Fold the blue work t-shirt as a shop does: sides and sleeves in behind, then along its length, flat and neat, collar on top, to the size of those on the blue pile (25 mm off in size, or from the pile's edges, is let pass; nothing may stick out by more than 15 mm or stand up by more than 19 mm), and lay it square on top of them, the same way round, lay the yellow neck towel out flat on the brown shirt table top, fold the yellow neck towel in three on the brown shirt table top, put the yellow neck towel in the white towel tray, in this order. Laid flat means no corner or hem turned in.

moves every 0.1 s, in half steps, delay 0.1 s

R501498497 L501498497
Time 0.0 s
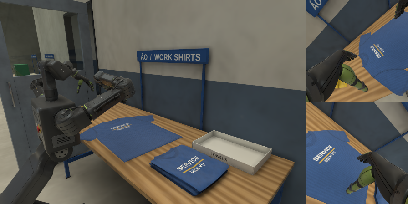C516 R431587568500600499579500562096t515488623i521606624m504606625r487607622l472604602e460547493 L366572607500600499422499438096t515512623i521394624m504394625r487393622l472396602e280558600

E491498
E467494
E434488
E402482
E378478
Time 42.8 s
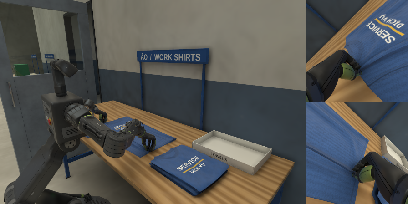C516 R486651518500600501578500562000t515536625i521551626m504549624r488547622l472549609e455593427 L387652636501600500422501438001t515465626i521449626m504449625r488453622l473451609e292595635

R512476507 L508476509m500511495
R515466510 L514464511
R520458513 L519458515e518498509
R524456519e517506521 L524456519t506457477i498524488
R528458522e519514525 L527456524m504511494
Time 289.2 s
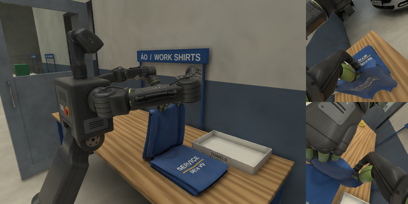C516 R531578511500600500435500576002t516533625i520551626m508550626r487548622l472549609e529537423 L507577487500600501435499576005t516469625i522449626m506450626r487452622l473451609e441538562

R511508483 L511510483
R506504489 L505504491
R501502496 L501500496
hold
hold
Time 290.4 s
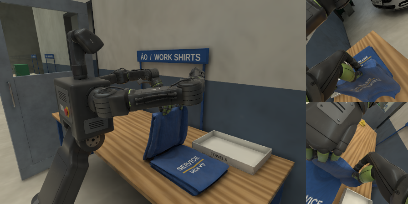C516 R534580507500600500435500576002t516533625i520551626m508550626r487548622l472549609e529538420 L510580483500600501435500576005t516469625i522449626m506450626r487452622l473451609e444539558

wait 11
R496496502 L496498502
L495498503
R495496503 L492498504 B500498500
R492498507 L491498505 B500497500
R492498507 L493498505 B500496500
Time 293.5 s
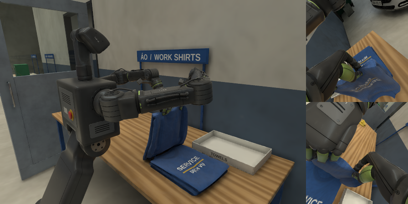C516 R534580507500600500435500576002t516533625i520551626m508550626r487548622l472549609e538536418 L509580483500600500436500577005t516469625i522449626m506450626r487452622l473451609e443540558

R479498524 L479498524 B500485500
R477498525 L477498525 B500484500
R476496524 L474496526 B500484500
R477496523 L476498524 B500484500
R477498525 L476498524 B500484500
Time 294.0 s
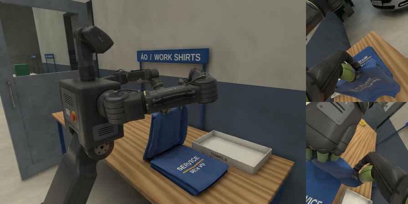C516 R534580507500600500435500576002t516533625i520551626m508550626r487548622l472549609e543536417 L509580483500600500436500577005t516469625i522449626m506450626r487452622l473451609e442541556

R476498527 L476498527 B500483500
R476498527 L476498527e471498518 B500483500
R476496527 L476498527 B500482500
R476498524 L476498524 B500483500
R476498524 L476498524 B500483500
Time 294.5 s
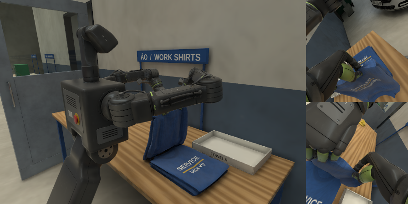C516 R534580507500600500435500576002t516533625i520551626m508550626r487548622l472549609e547535417 L509580483500600500436500577005t516469625i522449626m506450626r487452622l473451609e440542554

R476498527e490494528 L474498526 B500483500
R476496527e489490530 L476498527 B500482500
R477496525 L477498525 B500483500
R477498523 L477498523 B500483500
R476498524 L476498524 B500483500
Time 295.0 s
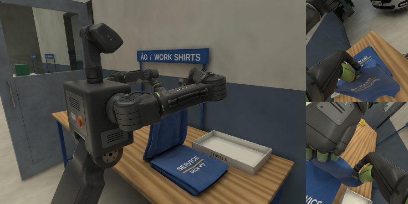C516 R534580507500600500435500576002t516533625i520551626m508550626r487548622l472549609e551534416 L509580483500600500436500577005t516469625i522449626m506450626r487452622l473451609e437543550

R479498524 L477498525 B500484500
R479498524 L479498524 B500484500
R479498524 L479498524 B500484500
R478496521 L478498521 B500485501
R481496518 L479498519 B500486500
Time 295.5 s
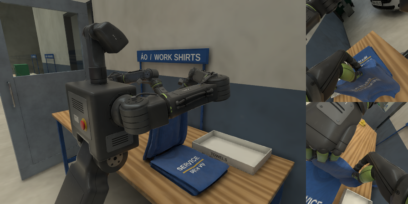C516 R534580507500600500435500576002t516533625i520551626m508550626r487548622l472549609e554534416 L509580483500600500436500577005t516469625i522449626m506450626r487452622l473451609e435545546

R481498521 L479498519 B500486500
R481498521 L482498519 B500486500
R482498516e488496521 L484498518e476496504 B500486500
R483496515e488494518 L483498518 B500487500
R485496516 L483498515 B500488500
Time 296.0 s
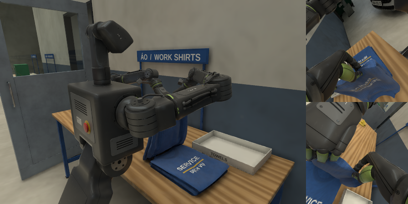C516 R533580507500600500435500576002t516533625i520551626m508550626r487548622l472549609e555534416 L509580483500600500436500577005t516469625i522449626m506450626r487452622l473451609e432545542

R485498516 L484498513 B500489500
R486498514 L486498514 B500490500
R486498512 L487498513 B500491500
R488498511 L487498510 B500491500
R490498510 L488498508 B500492500
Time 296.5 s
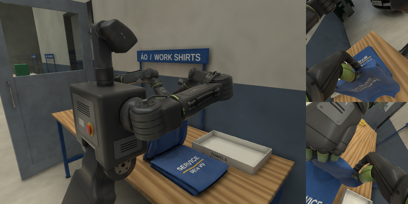C516 R533580507500600500435500576002t516533625i520551626m508550626r487548622l472549609e556533416 L509580483500600500436500577005t516469625i522449626m506450626r487452622l473451609e430546538

R491498505 L491498508 B500492500
R492496507 L492496507 B500493500
R493496505 L493496505 B500494500
R495498503 L493498505 B500496500
R493498502 L493498505 B500497500
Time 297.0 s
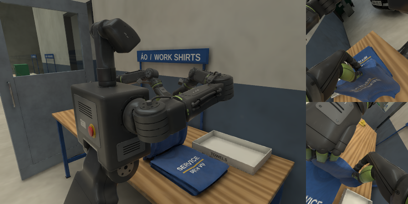C516 R534580507500600500435500576002t516533625i520551626m508550626r487548622l472549609e557534416 L509580483500600500436500577005t516469625i522449626m506450626r487452622l473451609e429546535

R493496502 B500497500
L496498499
R500498497
hold
hold
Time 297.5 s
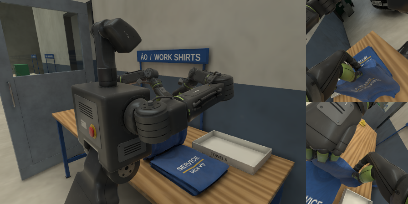C516 R534580507500600500435500576002t516533625i520551626m508550626r487548622l472549609e557534416 L509580483500600500436500577005t516469625i522449626m506450626r487452622l473451609e429546534

hold
hold
hold
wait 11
R503498492 L503500492
R510500485502500501500 L510502485502500501500
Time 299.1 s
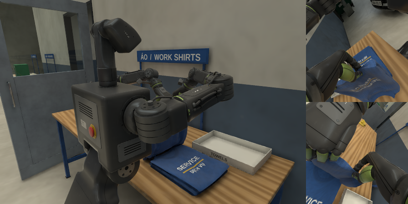C516 R534580507500600500435500576002t516533625i520551626m508550626r487548622l472549609e557534416 L509580483500600500436500577005t516469625i522449626m506450626r487452622l473451609e429546534

R517504475 L517504475
R523508467503500502500 L523506467503500502500
R527510463503500502500 L527510463
R530512460503500502500 L528514461504500501500
R528514461503500502500 L528516461503498502500
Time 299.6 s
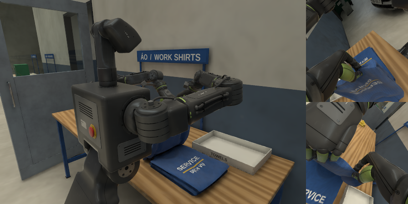C516 R539583500498600502435497576002t516533625i520551626m508550626r487548622l472549609e562536409 L515583476498600502436498577005t516469625i522449626m506450626r487452622l473451609e437546533

R527518463503500502500e520514462 L528516461503498502500
R527518463503500502500e518512461 L527520463503500502500
R527520463503500502500 L526522464506500502500
R525524466505500504500 L525524466506500502500
R523526467505500504500 L523526467503500502500
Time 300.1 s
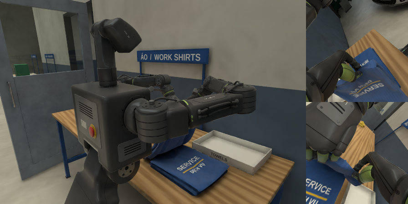C516 R547589491496600505435493576002t516533625i520551626m508550626r487548622l472549609e568540398 L523589467496600506436493576005t516469625i522449626m506450626r487452622l473451609e450547530

R523528467503500502500 L523530467503500502500e542504482
R522532469503500502500 L521532468505500504500
R521534468505500504500 L521532468505500504500
R522534469 L521534471503500502500
R521534471503500502500 L521536471503500502500
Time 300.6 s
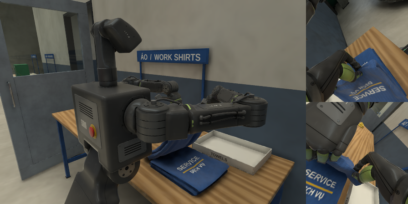C516 R553598483492599509436488576002t516533625i520551626m508550626r487548622l472549609e571548388 L529598459492599509436488576004t516469625i522449626m506450626r487452622l473451609e462548525

R520536472505500504500e504524473 L521538471503500502500
R520536472505500504500 L520536472505500504500
R521534471503500502500 L520536472506500502500
R521532471503500502500 L519534469504500501500
R520534472505500504500 L518534471503500502500
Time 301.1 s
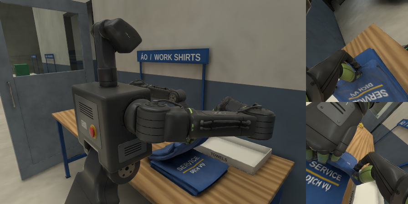C516 R559608475490599513436483575002t516534625i520551626m508550626r487548622l472549609e572555380 L535608451489599513437483576004t516469625i522449626m506450626r487452622l473451609e472553519

R520534472505500504500 L520534472505500504500
R520534472505500504500 L520536472505500504500
R520534472505500504500 L520534472505498504500
R518536474505500504500i498478489 L520534472505498504500e533508465
R518534474505500504500 L517536472506500502500
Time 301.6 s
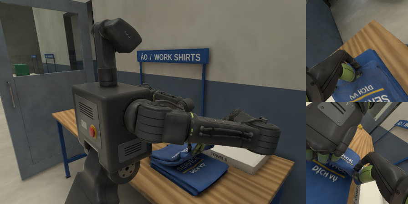C516 R565618468486597518437477574002t516534625i520551626m508551626r487548622l472549609e572563373 L541618444485597517437477574004t516469625i522449626m506450626r487452622l473451609e481557511

R520534472505500504500e494522482 L518534474506500502500
R518534474505500504500e494520488 L518536474505500504500
R518536474506500502500e495522491 L517536475505500504500
R517536475506500502500 L517536475505500504500e520536459
R517536475505500504500 L517536475505500504500e518544455
